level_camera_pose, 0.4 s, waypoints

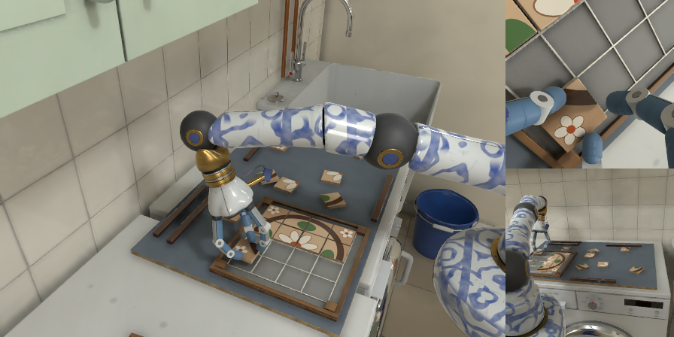R 5 587 612, 37 91 -20, -6 -20 -98, 40, tips 0 -31 146, 21 12 145, -24 17 146. Base. Camera 651, 1 55 83, 100 -2 0
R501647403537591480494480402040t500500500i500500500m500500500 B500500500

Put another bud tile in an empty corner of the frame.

R501648402538591481498480402026t500504499i500499500m504495498
